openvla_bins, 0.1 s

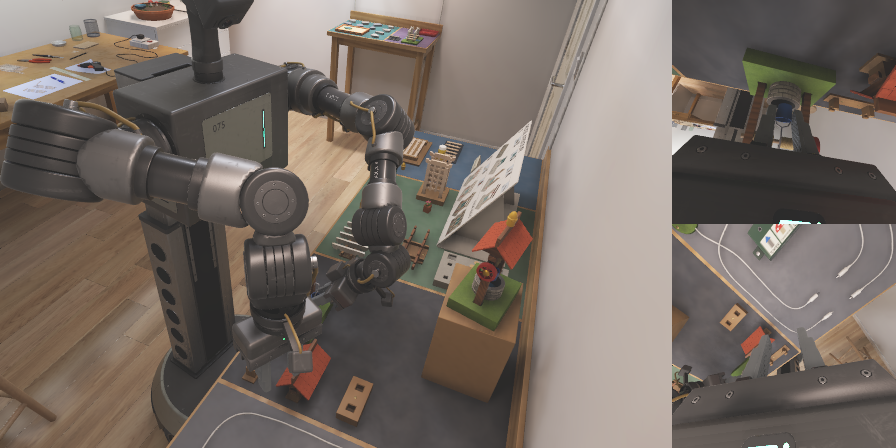R -82 216 659, -6 80 60, -80 32 -51, 37. L -39 162 1011, -66 41 63, -39 53 -75, 22. Base. Camera 823, 6 -80 -60

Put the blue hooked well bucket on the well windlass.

128 128 128 128 128 128 85 124 126 130 128 128 128 41 128 128 128
